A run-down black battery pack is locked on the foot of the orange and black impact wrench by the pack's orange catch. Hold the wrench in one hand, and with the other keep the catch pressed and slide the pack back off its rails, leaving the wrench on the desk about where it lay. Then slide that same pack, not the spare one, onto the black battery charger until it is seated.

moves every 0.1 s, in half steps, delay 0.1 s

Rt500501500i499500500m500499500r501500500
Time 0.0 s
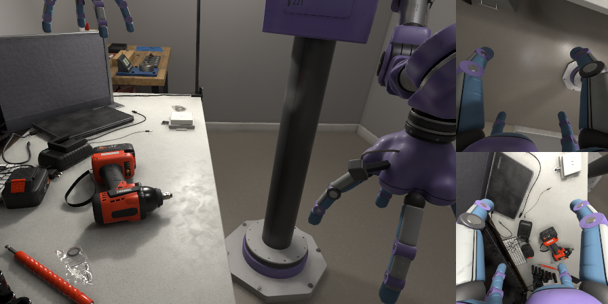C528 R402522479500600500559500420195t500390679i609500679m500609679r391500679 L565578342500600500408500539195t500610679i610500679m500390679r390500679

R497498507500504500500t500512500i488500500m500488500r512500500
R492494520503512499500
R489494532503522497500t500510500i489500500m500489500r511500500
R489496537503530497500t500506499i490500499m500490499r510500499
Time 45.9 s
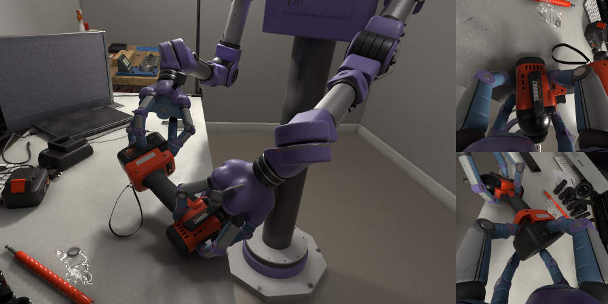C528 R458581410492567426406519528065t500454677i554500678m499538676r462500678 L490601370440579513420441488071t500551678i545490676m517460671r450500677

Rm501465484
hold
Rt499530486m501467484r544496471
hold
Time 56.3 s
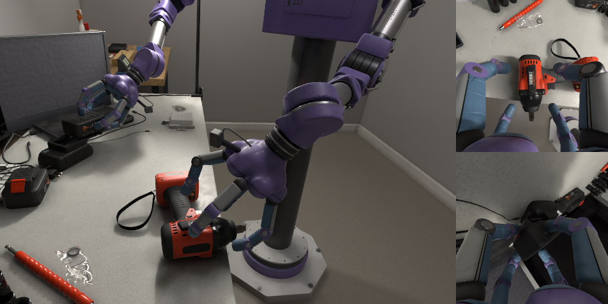C528 R395591474443557441457418462060t500455677i552498677m499535677r462498678 L497590366443582496427451547123t500571679i571500679m499429679r430500679

R493498491498496499500t498529487 L587456482
R492498488t498529487 L587464482
R493498486499498502500t498529487 L580470483
R494496483t498529487 L562480486
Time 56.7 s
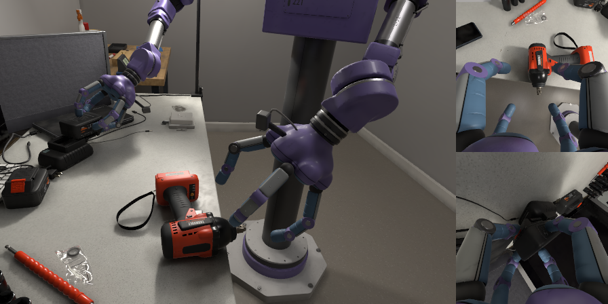C528 R393591472445557439458418461060t500455677i552498677m499535677r462498678 L515581363443582496427451547122t500571679i571500679m500429679r430500679

R496498483t498529487 L541488489
R496498488t498528488 L521494496
Rt498529487
R501498498498500499500t498529487m502480491
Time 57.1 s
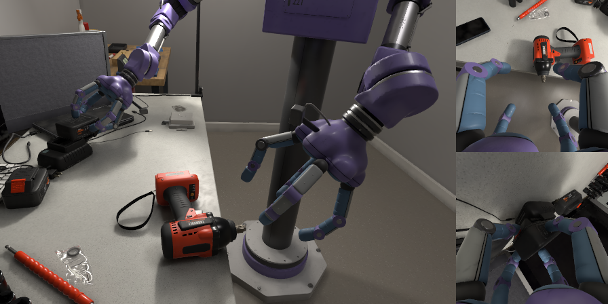C528 R392591469445557439459418460060t500455677i552498677m499535677r462498678 L524578361443582497427451547122t500571679i571500679m500429679r430500679

Rt498529487
Rt498529487
Rt498529487
Rt498529487i464497483
Rt498529487
Rt498529487 L501500498
Rt498529487 L500500496
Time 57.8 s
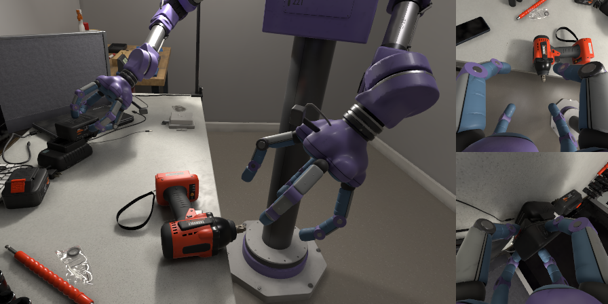C528 R392591469446557438459418460060t500455677i551498677m499535677r462498678 L524578361443582497427451547122t500571679i571500679m500429679r430500679

Rt498529487
Rt498529487
Rt498529487
Rt498529487
R500498496t498529487
R496498490t498529487
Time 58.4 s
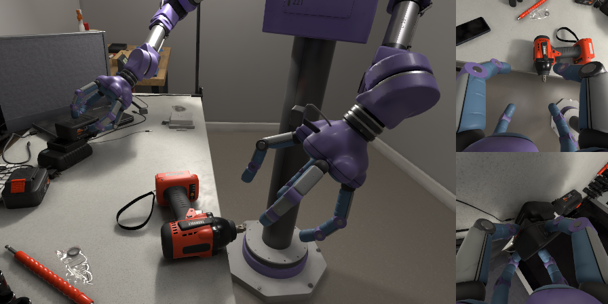C528 R392591469446557438459418460060t500455677i551498677m499535677r462498678 L524578360443582497427451547122t500571679i571500679m500429679r430500679

R493498480t498529487
R490496472t498529487
R489496468t498529487
R488498467t498529487
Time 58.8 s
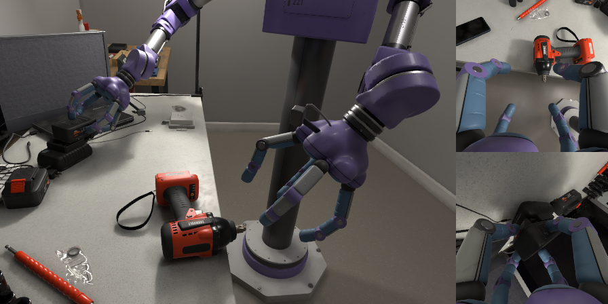C528 R390591465446557439459418460060t500455677i551498677m499535677r462498678 L524578360443582497427451547122t500571679i571500679m500429679r430500679

R489498469t498529487
R489498474t498529487m501480491
R494496478497500501500t498529487
R495496485t498529487
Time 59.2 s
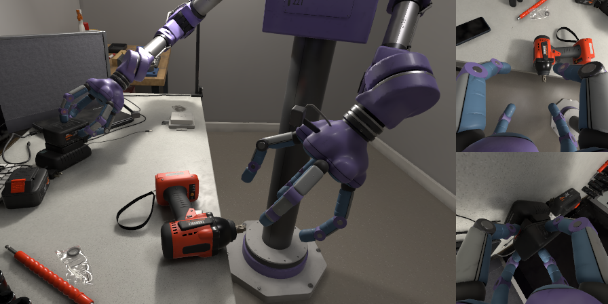C528 R388591459446557438459418460060t500455677i551498677m499535677r462498678 L524578360443582497427451547122t500571679i571500679m500429679r430500679

Rt498529487r544489469
R502496501t498529487
R504496506t498529487r545489468
R506496511t498529487
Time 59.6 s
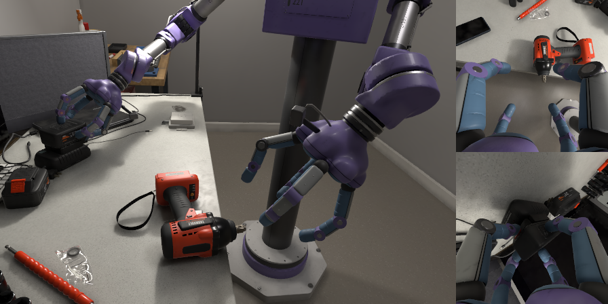C528 R387591457446557438459418460060t500455677i551498677m499535677r462498678 L524578360443582497427451547122t500571679i571500679m500429679r430500679

Rt498529487m501481492
Rt498529487
R502496501t498529487
Rt498529487
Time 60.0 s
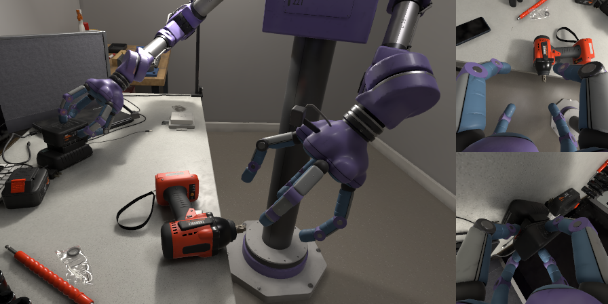C528 R388591458446557438459418460060t500455677i551498677m499535677r462498678 L524578360443582497427451547122t500571679i571500679m500429679r430500679

Rt498529487r544489469
Rt498529487
R500500500500500500500t499515494i481498493m501490496r525497487
R500498500t500499500i500500501m500499500r501500500
Rt500498500i502500500m500502500r498500500
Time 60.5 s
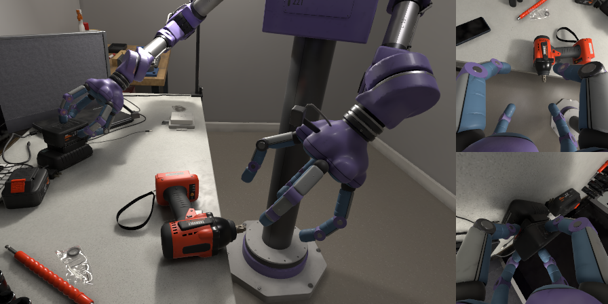C528 R388591459446558439459418460061t500455677i551498677m498535677r462499678 L524578360443582497427451547122t500571679i571500679m500429679r430500679

Rt500497500i504500500m500504500r496499500
Rt500491500i510501499m501519500r484500499
Rt500475501i523502501m501532502r467500499
Rt500468500i524502501m501534501r467501499
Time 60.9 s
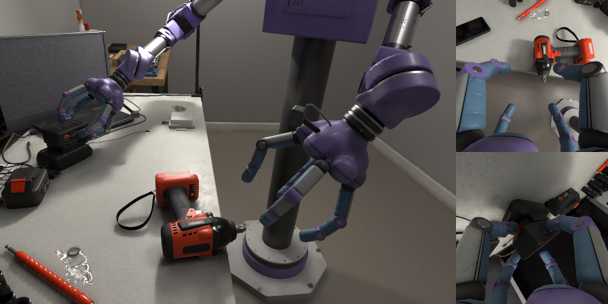C528 R388590458446557438459418460078t500446678i558498678m499544678r453499678 L524578360443582497427451547122t500571679i571500679m500429679r430500679

Rt500482501i515501501r478501500
Rt500496500i503501500m501512500
hold
hold
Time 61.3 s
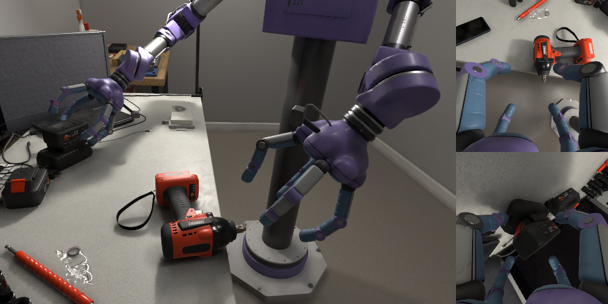C528 R388591459446557438459418460129t500425679i576500679m500574679r425500679 L524578360443582497427451547122t500571679i571500679m500429679r430500679

Rm500501500
R501500503
R503498503
R505496504
R505494504
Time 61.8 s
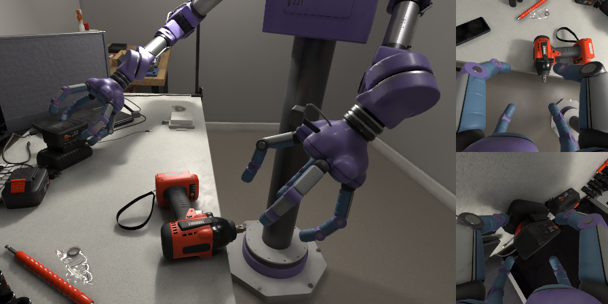C528 R389590459446557438459418460130t500425679i575500679m500574679r425500679 L524578360443582497427451547122t500571679i571500679m500429679r430500679

R506492507
R507490509
R514482512500502500500
R527472513
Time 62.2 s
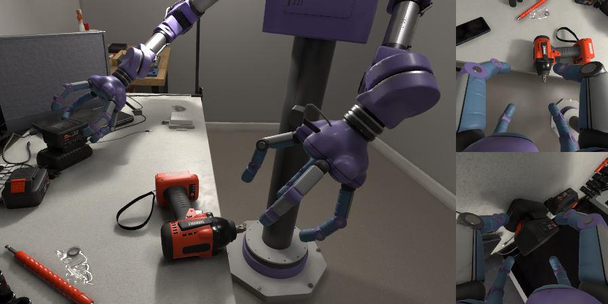C528 R390588461446557439459418460130t500425679i575500679m500574679r425500679 L524578360443582497427451547122t500571679i571500679m500429679r430500679

R549464507497508497500
R569458494495516491500
R587458477493522480500
R598462460493524465500
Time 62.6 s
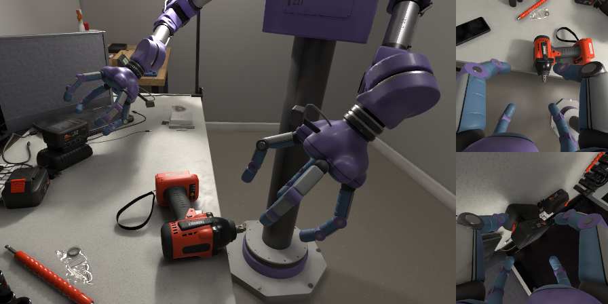C528 R402581461443558441452419466130t500425679i575500679m500574679r425500679 L524578360443582497427451547122t500571679i571500679m500429679r430500679

R603474445496522453500
R604486430497516443500
R603498421501508440500
R598508415507500440500
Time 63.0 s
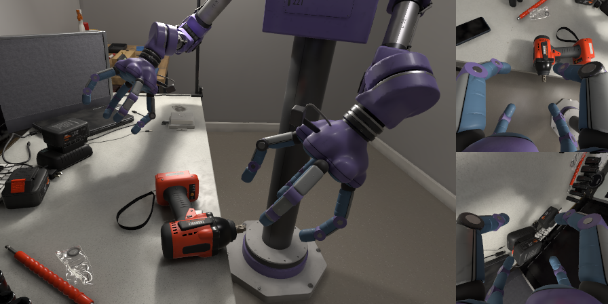C528 R423577450459574447423441477130t500425679i575500679m500574679r425500679 L524578360443582497427451547122t500571679i571500679m500429679r430500679

R595512411513492443500
R592514408517488448500
R590514407521486454500
R589514409524488462500
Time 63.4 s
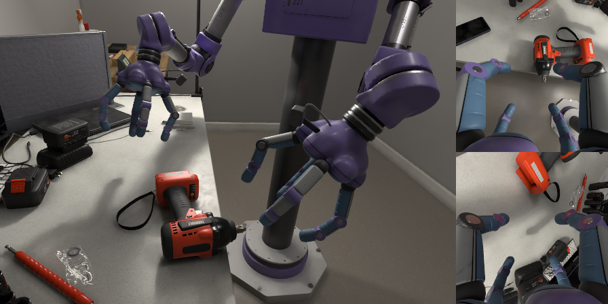C528 R444580432493588454408477469130t500425679i575500679m500574679r425500679 L524578360443582497427451547122t500571679i571500679m500429679r430500679

R586512410525494469500
R587512414524500478500
R583512424524506484500
R562510448519508490500
